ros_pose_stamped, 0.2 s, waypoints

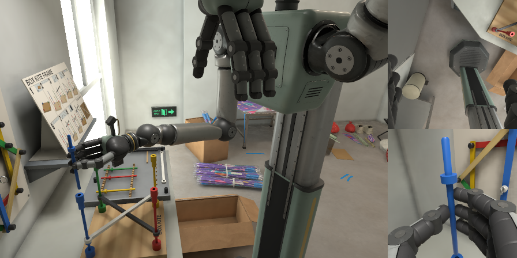R 654 -65 339, 93 36 -2, 36 -93 0, 2, tips 0 -11 144, 23 9 146, 0 9 147, -23 9 146. L 441 260 603, 0 0 -100, 0 -100 0, 126, tips 0 76 145, 23 -74 147, 0 -74 147, -23 -74 147. Base. Camera 657 570 670, -44 -81 -38, -88 47 2
right_pose: {position: {x: 0.6535, y: -0.0650, z: 0.3385}, orientation: {x: -0.701, y: -0.129, z: -0.690, w: 0.127}}
right_gripper: {position: 0.0019}
right_thumb: {thumb_x: 0.0000, thumb_y: -0.0108, thumb_z: 0.1442}
right_index: {index_x: 0.0230, index_y: 0.0090, index_z: 0.1464}
right_middle: {middle_x: 0.0000, middle_y: 0.0088, middle_z: 0.1466}
right_ring: {ring_x: -0.0230, ring_y: 0.0090, ring_z: 0.1463}
left_pose: {position: {x: 0.4406, y: 0.2604, z: 0.6025}, orientation: {x: -1.000, y: 0.000, z: 0.001, w: 0.000}}
left_gripper: {position: 0.1261}
left_thumb: {thumb_x: 0.0000, thumb_y: 0.0757, thumb_z: 0.1449}
left_index: {index_x: 0.0230, index_y: -0.0741, index_z: 0.1465}
left_middle: {middle_x: 0.0000, middle_y: -0.0741, middle_z: 0.1465}
left_ring: {ring_x: -0.0230, ring_y: -0.0741, ring_z: 0.1465}
base: {forward: 0.0000, left: 0.0000, turn_left: 0.000}

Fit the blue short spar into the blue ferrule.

right_pose: {position: {x: 0.6550, y: -0.0649, z: 0.3243}, orientation: {x: -0.705, y: -0.128, z: -0.687, w: 0.122}}
right_gripper: {position: 0.0000}
right_thumb: {thumb_x: 0.0000, thumb_y: 0.0081, thumb_z: 0.1349}
right_index: {index_x: 0.0230, index_y: -0.0007, index_z: 0.1424}
right_middle: {middle_x: 0.0000, middle_y: -0.0016, middle_z: 0.1418}
right_ring: {ring_x: -0.0230, ring_y: -0.0010, ring_z: 0.1422}
left_pose: {position: {x: 0.4407, y: 0.2606, z: 0.6025}, orientation: {x: -1.000, y: 0.000, z: 0.001, w: 0.001}}
base: {forward: 0.0005, left: -0.0003, turn_left: 0.000}
